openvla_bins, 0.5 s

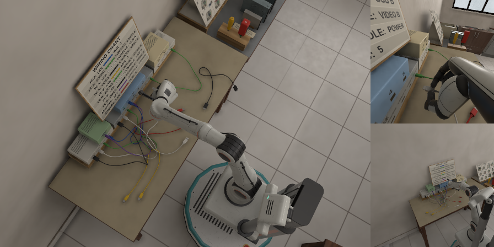R -155 -178 2082, -38 0 92, 61 -75 25, 2, tips 25 49 155, 26 81 157, 9 64 88, -14 61 79, -31 60 72. Base. Camera 1973, 6 -33 -94

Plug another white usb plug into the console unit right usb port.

106 115 131 128 128 126 0 128 132 126 129 125 126 128 128 128 128 128 128 128 128 128 128 128 128
